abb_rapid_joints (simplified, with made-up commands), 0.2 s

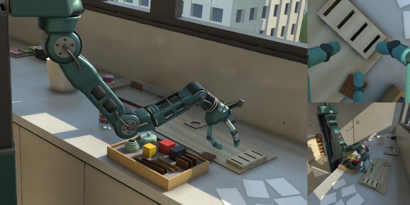R joints -2 32 84 11 -60 135, 691 0 953, 42 -26 -87, -77 -61 -19, 62, tips 0 -40 152, 33 19 152, -34 20 152. Torso joints 695. Base. Camera -145 -1353 1663, 34 87 -35, 94 -34 7
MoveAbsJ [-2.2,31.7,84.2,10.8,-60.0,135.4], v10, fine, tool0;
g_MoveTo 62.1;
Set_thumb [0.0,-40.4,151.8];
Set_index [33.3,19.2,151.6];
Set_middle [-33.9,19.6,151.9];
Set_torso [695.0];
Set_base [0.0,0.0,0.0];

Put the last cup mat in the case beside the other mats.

MoveAbsJ [-5.6,29.3,87.9,5.8,-62.7,131.0], v100, fine, tool0;
g_MoveTo 55.3;
Set_thumb [0.0,-38.8,151.8];
Set_index [32.0,18.5,151.3];
Set_middle [-32.8,18.9,151.7];
